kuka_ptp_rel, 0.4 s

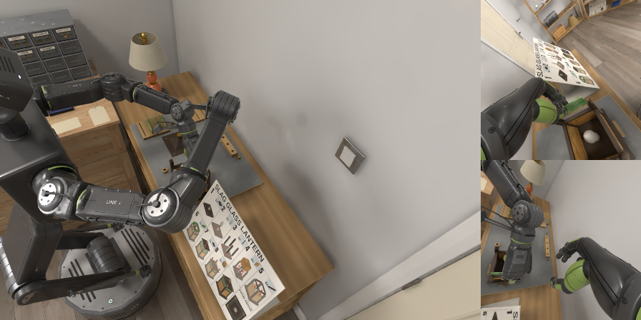R joints 121 55 -98 82 -61 74 160, 523 -262 432, 0 1 -100, 65 76 1, 41, tips 15 19 124, 24 75 126, 6 75 125, -10 41 66, -22 39 59. L joints 86 -7 -85 62 107 -59 -36, 442 -218 227, -4 -5 -100, 15 99 -5, 0, tips 15 -41 124, 23 -53 126, 5 -54 125, -10 -41 58, -20 -38 54. Torso joints 429. Base. Camera 101 -791 1130, 44 43 -78, 77 -64 8

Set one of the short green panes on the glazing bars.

R: GRIP(41.4)
L: PTP_REL {A1 -0.81, A2 -0.64, A3 -0.25, A4 -0.88, A5 -0.41, A6 0.42, A7 -0.52}
